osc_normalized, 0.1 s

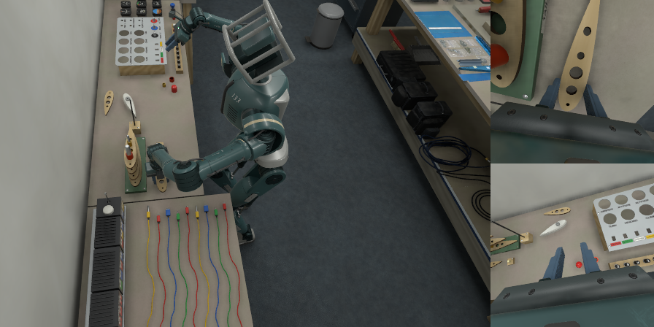R 362 -441 282, 67 -1 -74, 0 -100 0, 32. L 436 141 13, 0 0 -100, -100 -10 0, 44. Base. Camera 346 1002 1357, -18 -55 -81, -98 16 11

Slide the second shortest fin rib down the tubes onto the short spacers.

[0.000, 0.000, 0.000, 0.000, 0.000, 0.000, 0.42, 0.002, -0.002, 0.075, 0.000, 0.000, 0.000, 0.45, 0.000, 0.000, 0.000]
